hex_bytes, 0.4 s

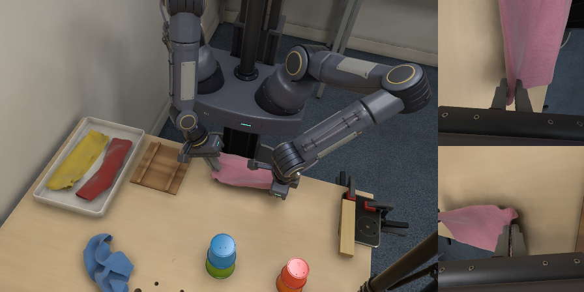R 45 955 719, 44 89 -10, -84 45 29, 3. L 233 948 642, 9 96 26, 30 -28 91, 11. Base. Camera 988, 4 76 64, 100 -6 0

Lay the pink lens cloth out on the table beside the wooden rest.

98E8027FE82889F7B4F7D7F66557A58247F47FBED3800800800
